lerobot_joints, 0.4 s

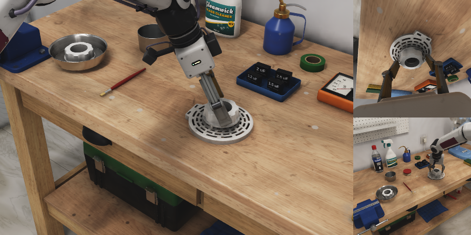R joints -5 54 70 -26 44 66, 737 -27 51, 28 -29 -92, 70 71 -1, 85. Camera -15 -525 685, 62 51 -60, 63 -78 0
{"j1.pos": -4.6, "j2.pos": 53.7, "j3.pos": 69.8, "j4.pos": -26.3, "j5.pos": 44.0, "j6.pos": 66.5, "grip.pos": 59}

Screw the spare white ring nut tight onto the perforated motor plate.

{"j1.pos": -0.1, "j2.pos": 49.0, "j3.pos": 79.7, "j4.pos": -12.9, "j5.pos": 29.1, "j6.pos": 25.5, "grip.pos": 59}
